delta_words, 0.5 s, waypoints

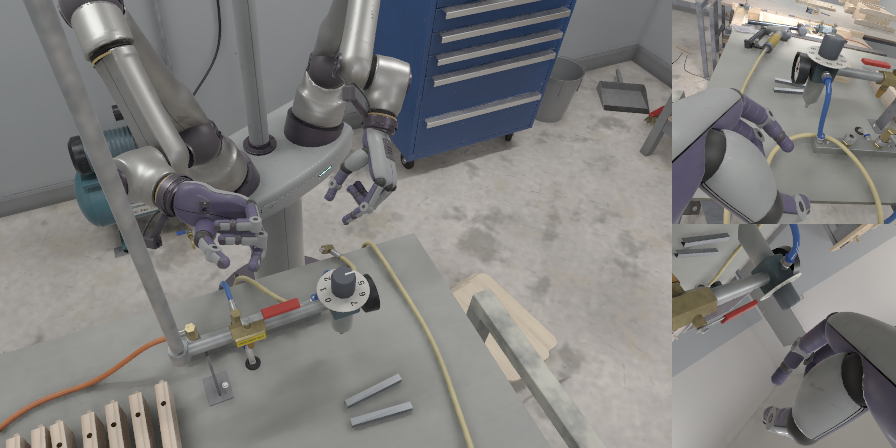R -121 569 450, 32 -25 -91, 93 25 26, 6, tips 17 31 137, 24 71 138, 6 36 98, -11 30 88. L 22 713 688, -64 70 -33, -55 -11 83, 24, tips 17 -19 137, 25 -83 138, 5 -36 99, -11 -31 88. Camera 1754, 1 74 67, 100 -2 0

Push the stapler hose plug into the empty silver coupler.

R left 17 up 11 away 11 tipnear 10 ccw 13 tipleft 14 close 1t500500499i500500500m500500501r500500500 L left 12 down 9 near 23 tipaway 19 ccw 2 tipright 7t500500500i500500499m500500500r500500500
